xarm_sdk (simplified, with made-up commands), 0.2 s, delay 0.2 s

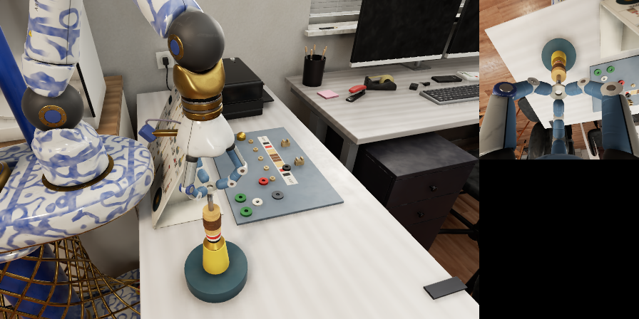R 339 -256 255, 0 0 -100, 70 71 0, 23, tips 0 -20 132, 17 9 132, -17 9 132. Base. Camera 284 -670 607, 21 79 -57, 96 -27 -1
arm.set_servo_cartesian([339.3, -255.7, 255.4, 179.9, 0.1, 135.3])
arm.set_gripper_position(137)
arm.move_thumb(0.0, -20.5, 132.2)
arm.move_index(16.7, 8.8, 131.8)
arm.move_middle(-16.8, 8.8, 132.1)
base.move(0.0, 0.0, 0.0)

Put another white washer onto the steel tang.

arm.set_servo_cartesian([338.5, -255.0, 223.5, 179.9, 0.2, 135.4])
arm.set_gripper_position(48)
arm.move_thumb(0.0, -18.2, 130.8)
arm.move_index(13.5, 6.4, 129.8)
arm.move_middle(-13.7, 6.4, 130.2)
base.move(0.1, 0.2, 0.0)
